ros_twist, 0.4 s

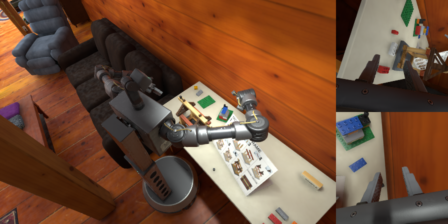R 622 -338 985, 50 16 -85, 86 -2 51, 41. L 405 313 906, 28 -77 -57, -4 -61 80, 49. Base. Camera -239 -710 2105, 35 53 -77, 68 -71 -19

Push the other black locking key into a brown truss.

right_twist: {linear: {x: 0.030, y: -0.095, z: -0.127}, angular: {x: -1.25, y: 0.40, z: -0.12}}
right_gripper: {position: 0.041}
left_twist: {linear: {x: 0.000, y: 0.000, z: 0.000}, angular: {x: 0.00, y: 0.00, z: 0.00}}
left_gripper: {position: 0.049}
cmd_vel: {linear: {x: 0.000, y: 0.000}, angular: {z: 0.000}}
